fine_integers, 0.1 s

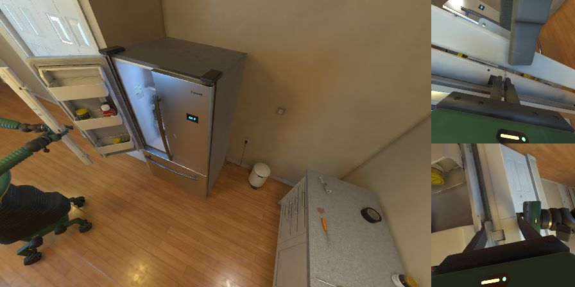R 664 -27 1250, 42 84 -34, -89 45 0, 72. L 726 33 1223, 92 -32 -23, -26 -6 -96, 9. Base. Camera 1015 -1462 2131, 49 49 -72, 76 -64 8
66372,-2726,125048,-10480,16958,7287,7233,72551,3330,122305,-13074,15856,-13984,863,0,0,0

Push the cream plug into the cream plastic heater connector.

67101,-2894,124793,-10435,16920,7319,6219,73367,3497,122124,-11397,15034,-14258,0,0,2,0
